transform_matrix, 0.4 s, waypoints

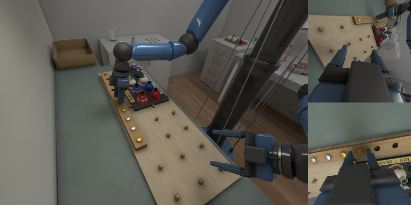R 591 -353 69, 17 -5 -98, -24 -97 0, 42. L 546 110 166, 12 -81 -58, -64 -51 57, 75. Base. Camera 836 130 511, -53 -53 -66, -74 67 7
right matrix: 0.955 -0.243 0.170 0.591 -0.238 -0.970 -0.046 -0.353 0.177 0.003 -0.984 0.069; gripper: 0.042
left matrix: 0.758 -0.641 0.124 0.546 -0.301 -0.511 -0.805 0.110 0.579 0.573 -0.580 0.166; gripper: 0.075
base: 0.000 0.000 0.000

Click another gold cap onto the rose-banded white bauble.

right matrix: 0.955 -0.243 0.170 0.592 -0.239 -0.970 -0.046 -0.353 0.176 0.003 -0.984 0.046
left matrix: 0.758 -0.641 0.124 0.545 -0.301 -0.511 -0.805 0.110 0.579 0.573 -0.580 0.167
